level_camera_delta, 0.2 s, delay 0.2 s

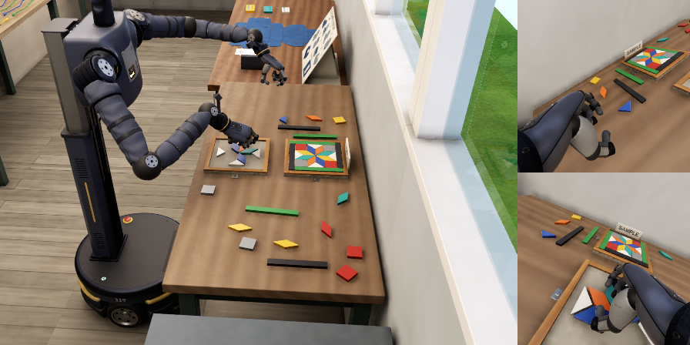R -56 1059 1670, 8 94 33, 99 -5 -9, 24, tips 17 19 107, 16 72 109, 6 44 67, -10 42 60, -22 40 54. L 62 983 2007, -7 94 -33, -94 4 33, 19, tips 17 -23 106, 17 -70 108, 6 -44 74, -10 -40 66, -22 -39 59. Base. Camera 1095, 0 58 81, 100 0 0

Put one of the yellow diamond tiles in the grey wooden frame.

R501484418500526500498t499502500i500501500m500500506r500498504l500499505 L500500500500500500501t500500500i500500500m500500500r500500500l500501499 B500500500
